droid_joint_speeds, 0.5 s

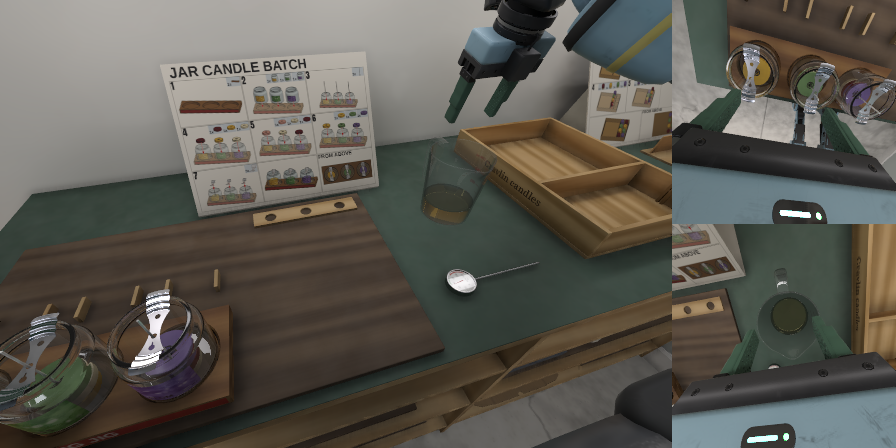R joints 135 50 -77 75 87 -101 22, 616 -383 221, 25 1 -97, 5 -100 0, 73. L joints 139 63 -79 119 -69 110 -120, 404 303 193, 0 1 -100, -1 -100 -1, 108. Torso joints 357. Base. Head -16 42. Camera 211 -23 404, 71 -20 -68, -28 -96 0

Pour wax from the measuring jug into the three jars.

[-0.06, -0.08, -0.01, -0.16, -0.04, 0.08, -0.06, 0.39, 0.00, 0.00, 0.00, 0.00, 0.00, 0.00, 0.00, 0.02, 0.000, 0.000, 0.000, 0.000, 0.00, 0.00]
